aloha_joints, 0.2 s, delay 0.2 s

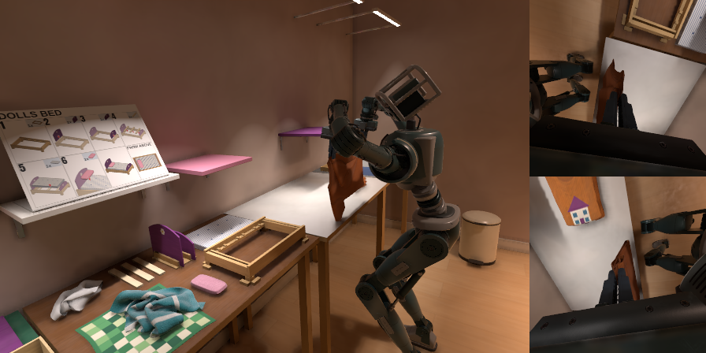R joints 137 42 -89 125 -53 95 -5, 288 -124 1114, 17 0 -98, -98 0 -17, 4. L joints 153 67 -107 129 126 -103 152, 286 258 1115, 17 0 -99, 99 0 17, 5. Torso joints 323. Base. Camera -254 1430 1362, 60 -76 -25, -80 -60 -7
[2.673, 1.174, -1.871, 2.246, 2.197, -1.793, 2.661, 0.04, 2.384, 0.725, -1.552, 2.180, -0.925, 1.651, -0.082, 0.04, 0.323, 0.000, 0.000, 0.000]

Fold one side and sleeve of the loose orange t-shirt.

[2.525, 1.120, -1.938, 2.162, 2.070, -1.703, 2.583, 0.00, 2.274, 0.709, -1.654, 2.098, -1.049, 1.603, -0.188, 0.00, 0.323, 0.000, 0.000, 0.000]
